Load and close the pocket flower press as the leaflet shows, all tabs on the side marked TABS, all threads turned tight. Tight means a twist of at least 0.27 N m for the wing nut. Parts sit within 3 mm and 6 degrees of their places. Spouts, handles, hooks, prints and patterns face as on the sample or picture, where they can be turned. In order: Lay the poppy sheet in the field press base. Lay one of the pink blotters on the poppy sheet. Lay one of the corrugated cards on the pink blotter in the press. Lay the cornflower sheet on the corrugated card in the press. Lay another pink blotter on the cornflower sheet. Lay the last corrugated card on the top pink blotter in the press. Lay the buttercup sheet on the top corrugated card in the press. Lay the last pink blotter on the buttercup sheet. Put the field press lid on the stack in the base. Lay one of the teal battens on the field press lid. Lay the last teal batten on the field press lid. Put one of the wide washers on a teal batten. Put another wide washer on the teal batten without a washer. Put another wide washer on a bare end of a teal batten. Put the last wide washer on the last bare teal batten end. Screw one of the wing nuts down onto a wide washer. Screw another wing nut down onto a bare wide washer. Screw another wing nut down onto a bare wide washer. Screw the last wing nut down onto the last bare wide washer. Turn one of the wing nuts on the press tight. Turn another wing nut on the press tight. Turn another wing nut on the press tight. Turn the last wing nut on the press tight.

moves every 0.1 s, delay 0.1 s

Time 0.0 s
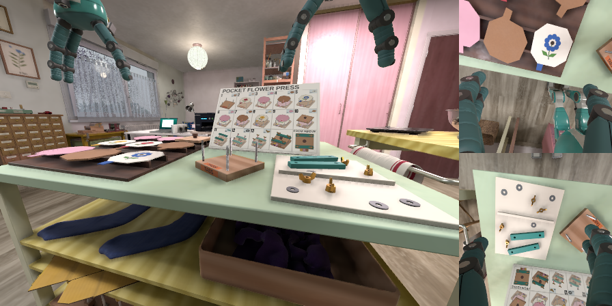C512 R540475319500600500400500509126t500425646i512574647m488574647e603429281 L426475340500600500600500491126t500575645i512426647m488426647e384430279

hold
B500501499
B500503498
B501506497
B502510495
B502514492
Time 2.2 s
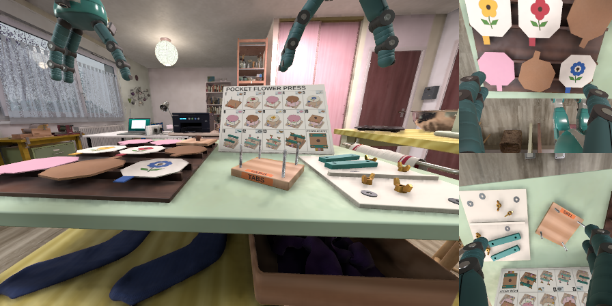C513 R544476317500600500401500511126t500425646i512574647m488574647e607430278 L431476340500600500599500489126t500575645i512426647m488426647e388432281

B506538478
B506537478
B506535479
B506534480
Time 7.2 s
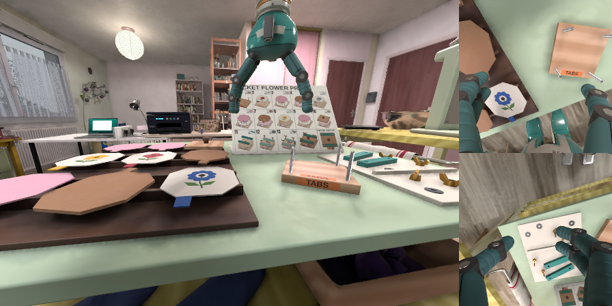C513 R611481289500600500400500510058t500461645i512536646m488536646e634444221 L522494325500600499592500462126t500572646i512430646m488430646e450432301

L539507496e538507492
L528504498500502499500
L515502499
hold
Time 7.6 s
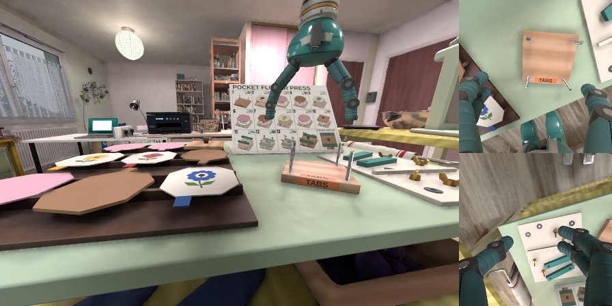C513 R614482296500600500400500508060t500461645i512538646m488538646e638445230 L541497329500600500591500459126t500572646i512430646m488430646e470436303

hold
hold
L486501503500498500500t500499499
L471503506500495500500t500497501i500503501m500503501
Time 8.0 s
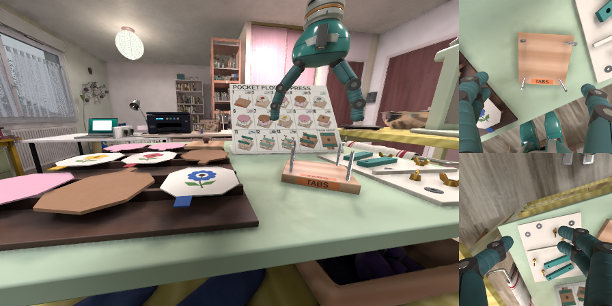C513 R614482296500600500400500508060t500461645i512538646m488538646e638445229 L542498328500600500591500458126t500572646i512430646m488430646e472436303

L458504509500492500500t500499499i500501500m500501500
L450504510500491500500
L447505510500491500500i500499500m500499500
L447505510500491500500e453494501
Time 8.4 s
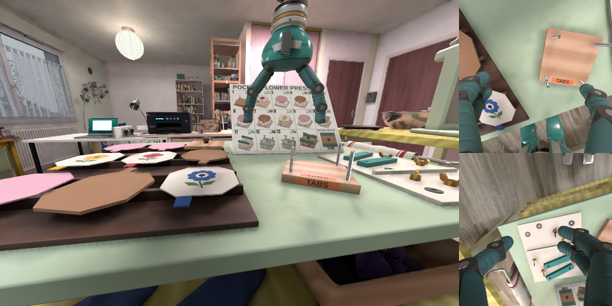C513 R614482296500600500400500508060t500461645i512538646m488538646e638445229 L525499332500600500595500468123t500571645i512431647m488431647e455434306

L447505510500490501500
L447504510500490501500
L447505511499491500500t500500501
L447505511499491500500
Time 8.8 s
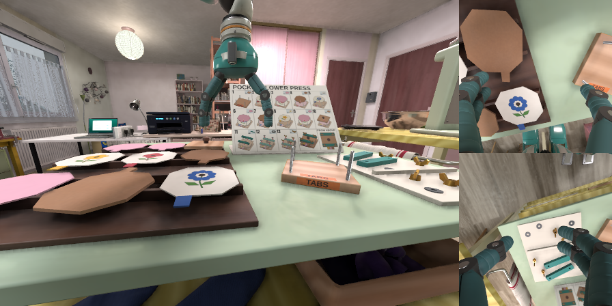C513 R614482296500600500400500508060t500461645i512538646m488538646e638445229 L502501336500600500598500482124t500571645i512430647m488430647e434432306

L448505510500491501500e461500489
L448504510500490501500e463500487
L448504511500490500500e463503486
L447506511500491500500e466505486
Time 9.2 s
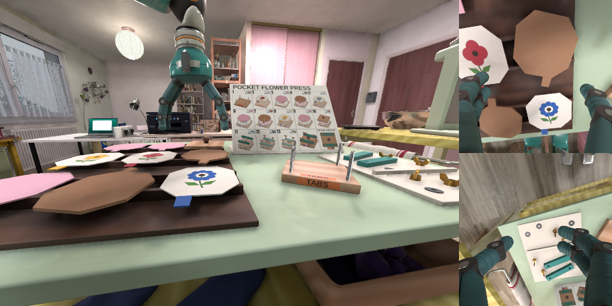C513 R614482296500600500400500508060t500461645i512538646m488538646e638445229 L478503341500600500600500497124t500571646i512430647m488430647e415433301

L448506510500491501500
L452507509500491501500
L466512507500494500500
L481517504500497500500
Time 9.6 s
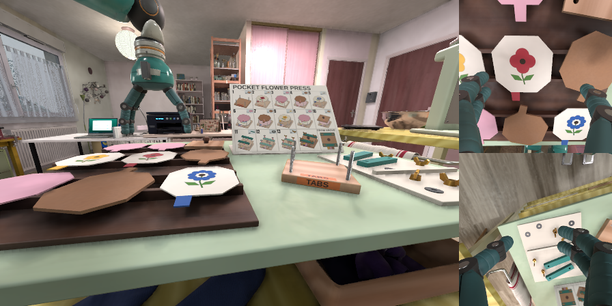C513 R614482296500600500400500508060t500461645i512538646m488538646e638445229 L456506345500600500599500511124t500571646i512430647m488430647e401436294

L492512502
hold
hold
hold
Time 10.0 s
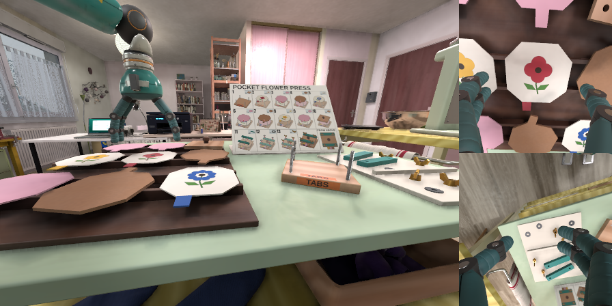C513 R614482296500600500400500508060t500461645i512538646m488538646e638445229 L450511346500600500599500514124t500571646i512430647m488430647e398439293

hold
L501508498t500497500i500504500m500504500
L502516496t500497501i500503501m500503501
L502519496t500498500i500503500m500503500
L502518497t500497501i500502501m500502501
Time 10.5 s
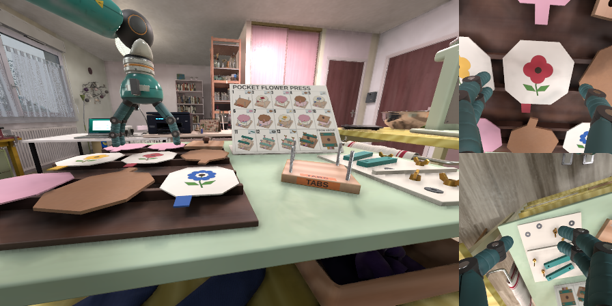C513 R614482296500600500400500508060t500461645i512538646m488538646e638445230 L451514346500600500599500514119t500569646i512433647m488433647e398440294

L501514499t500492502i500506502m500506502
L500510500t500505499i500494499m500494499e502501502
L500506500t500510498i500490498m500490498
Li500490498m500490498
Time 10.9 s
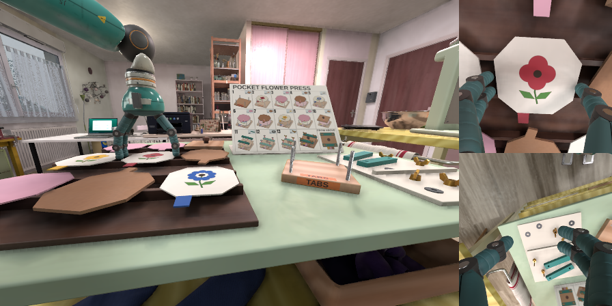C513 R614482297500600500400500508060t500461645i512538646m488538646e638445229 L451521345500600500599500514113t500565647i512435648m488435648e398442295

hold
hold
hold
hold
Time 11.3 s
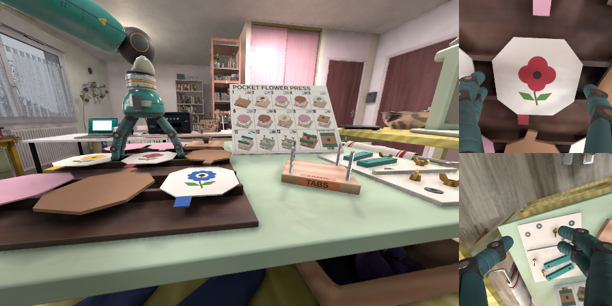C513 R611481289500600500400500510060t500461645i512538646m488538646e634444222 L450521340500600500599500512126t500576645i512425646m488425646e396441292

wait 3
Lt500495501i500504501m500504501
Li500505501m500505501
Lt500496500
Lt500497501i500503501m500503501
Lt500501500i500499500m500499500
L501501500t500496502i500504501m500504501
L502503500t500490503i500508502m500508502
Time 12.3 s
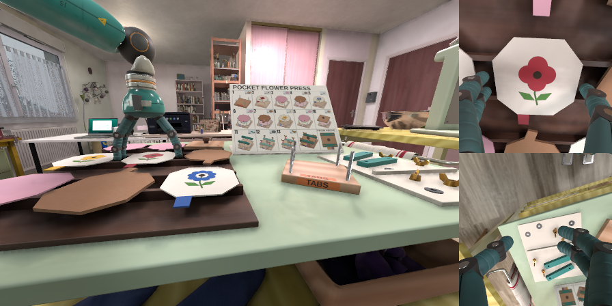C513 R611481289500600500400500510060t500461645i512538646m488538646e634444222 L450521340500600500599500512124t500571646i512430647m488430647e396441292

L501504500t500486503i500511502m500511502
L500504500t500504498i500497499m500497499
L500503500i500494498m500494498
Lt500510497
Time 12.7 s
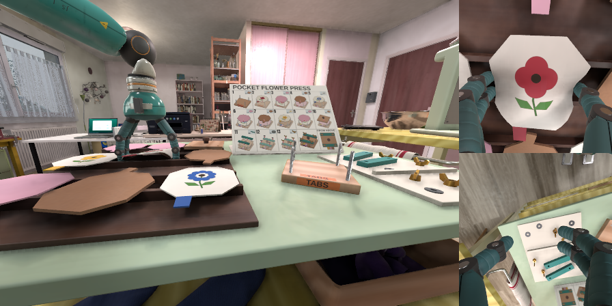C513 R611481289500600500400500510060t500461645i512538646m488538646e634444222 L450522340500600500599500512113t500565648i512435648m488435648e396442292

hold
Lt500501499
Lt500494500i500504500m500503500
Lt500493500m500505500
Li500504500
Li500504500m500504500
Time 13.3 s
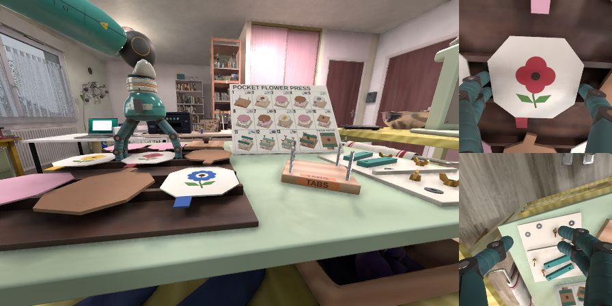C513 R611481289500600500400500510060t500461645i512538646m488538646e634444222 L450523340500600500599500512116t500567646i512433647m488433647e396442292

Lt500501500i500501500m500501500
Lt500499500i500502500m500501500
Lm500501500
Li500502500m500502500
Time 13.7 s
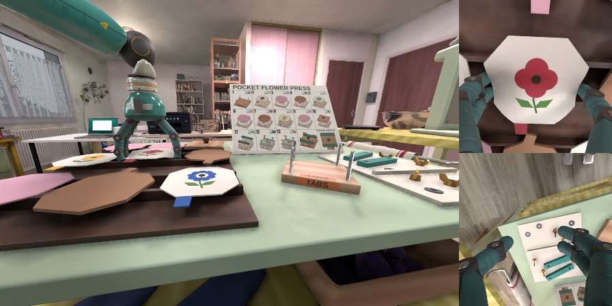C513 R611481289500600500400500510060t500461645i512538646m488538646e634444222 L450523340500600500599500512113t500566646i512436647m488436647e396442292

Lt500498500i500502500
Lm500502500
Lt500498500i500502500
L500498500m500502500
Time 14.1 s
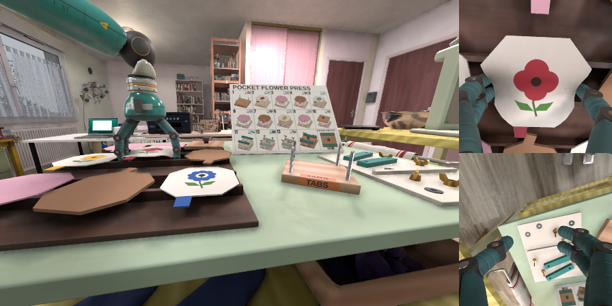C513 R611481289500600500400500510060t500461645i512538646m488538646e634444222 L450523340500600500599500512108t500563646i512438647m488438647e396442292

L500487500t500498500
L501473500
R500500500 L504462500500501500500m500499500
L510458498499502500500t500501500
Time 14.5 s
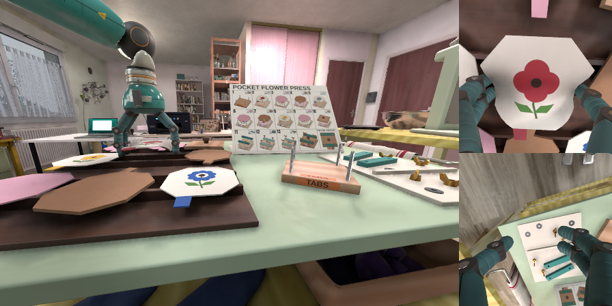C513 R611481289500600500400500510060t500461645i512538646m488538646e634444221 L450517340500600500599500512105t500561646i512439647m488439647e396440291

L526471495499505500500e516485504
L543489492500507500500i500499500
L551498491500508501500
L552500491500509500500
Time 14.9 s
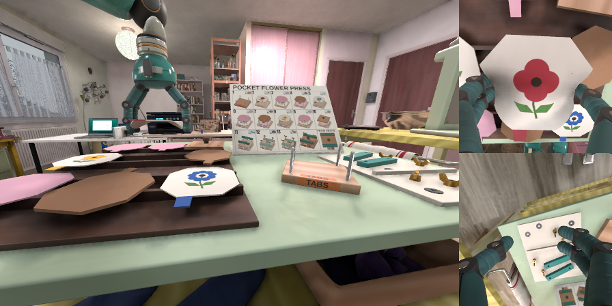C513 R611481289500600500400500510060t500461645i512538646m488538646e634444222 L461504338500600500600500505107t500562646i512439647m488438647e402435293

L551500491500509500500e536496514
L550500491500509500500e537496512
L551500490500509499500e538498511
L551500491500508499500
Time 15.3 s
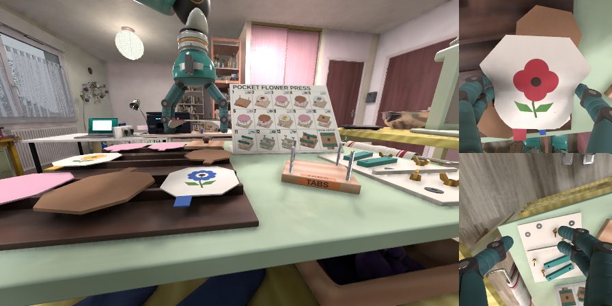C513 R614482297500600500400500508060t500461645i512538646m488538646e638445230 L486504339499600500600501493107t500562646i512438647m488438647e421433303

L551500491500509500500
L551500490500509500500
L551500490500509499500
L551500491500508499500
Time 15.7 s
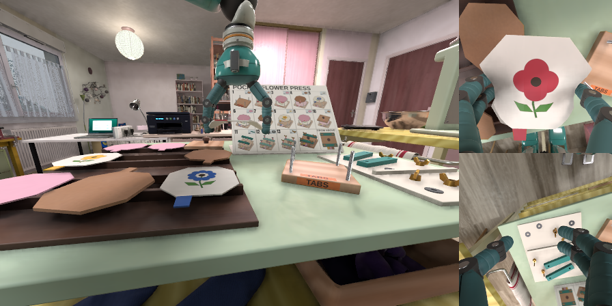C513 R614482297500600500400500508060t500461645i512538646m488538646e638445230 L508504335500600500598500479107t500562646i512438647m488438647e440434307

L551500491501508500500e547504497
L551500491501509500500e549505494
L551500491500509499500e548509492
L547503491500508499500e545511490
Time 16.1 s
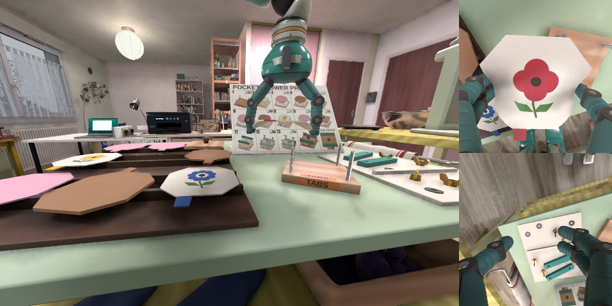C513 R614482297500600500400500508060t500461645i512538646m488538646e638445229 L531504331499600500594501467107t500562646i512438647m488438647e461437306

L534508494501506500500
L520512497501503500500
L508509499500501499500
hold
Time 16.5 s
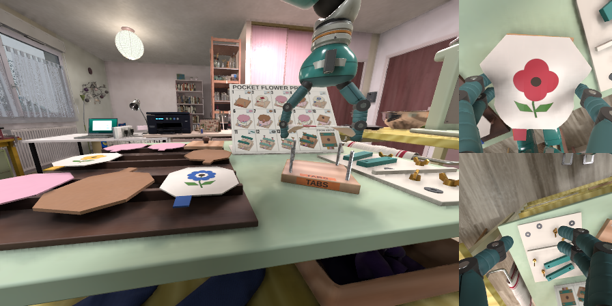C513 R614482297500600500400500508060t500461645i512538646m488538646e638445230 L547508328499600500591501458107t500562646i512438647m488438647e476442303

hold
hold
L499507500500501500500
L499513499
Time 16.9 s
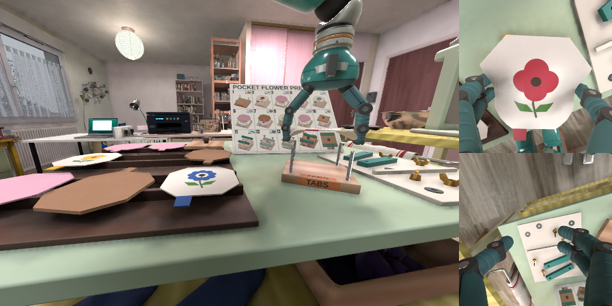C513 R614482297500600500400500508060t500461645i512538646m488538646e638445230 L547508328500600500591500458107t500562646i512438647m488438647e476442303

L499514499500501501500
L499513500
L500515500
L500517500
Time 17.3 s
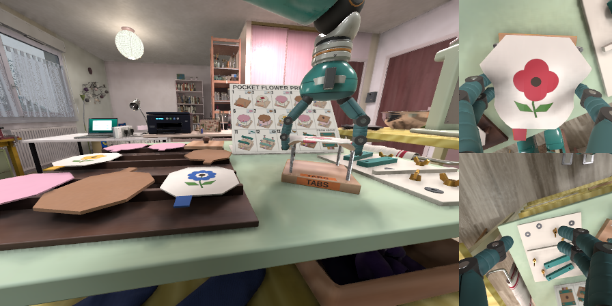C513 R614482297500600500400500508060t500461645i512538646m488538646e638445230 L547514327500600500590500457107t500562646i512438647m488438647e476445304

L500518500
L500518500
L500511500
hold
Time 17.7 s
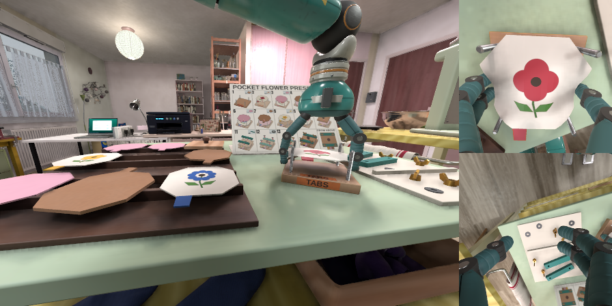C513 R614482297500600500400500508060t500461645i512538646m488538646e638445230 L547522327500600500590500457107t500562646i512438647m488438647e477449305

L500500500
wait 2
Lt500502500i500498500m500498500
Lt500506500i500495500m500494500
Lt500508500i500493500m500492500
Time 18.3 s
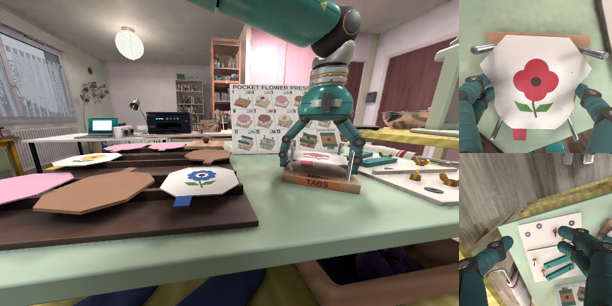C513 R614482297500600500400500508060t500461645i512538646m488538646e638445230 L547523328500600500590500457108t500563646i512438647m488438647e477450305

Lt500507500i500494500
hold
Lt500501500
hold
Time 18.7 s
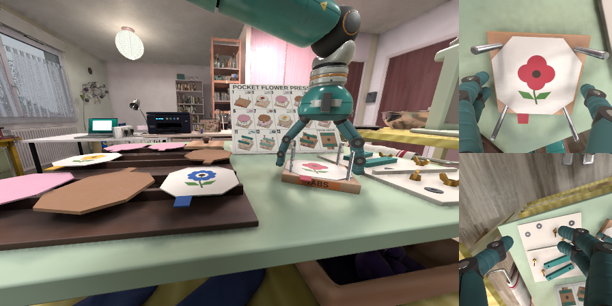C513 R614482297500600500400500508060t500461645i512538646m488538646e638445230 L547523328500600500590500457125t500572645i512430647m488430647e477450305

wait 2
L500487500
L499472501
L493462503501499500500
L485461506500498500500
